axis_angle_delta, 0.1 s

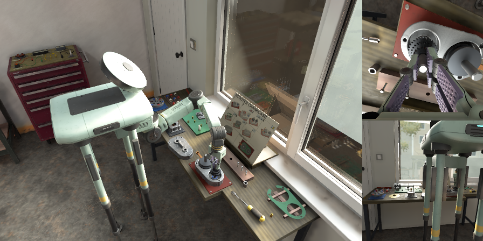R 500 -317 120, 0 0 -100, -34 94 0, 13. Base. Camera -80 -1151 1209, 33 73 -60, 90 -44 -4

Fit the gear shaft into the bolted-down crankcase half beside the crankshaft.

position: -0.5 -0.1 -1.5; rotation: -0.42 0.91 0.01 0.1; gripper: 0.0
base: 0.0 0.0 0.0
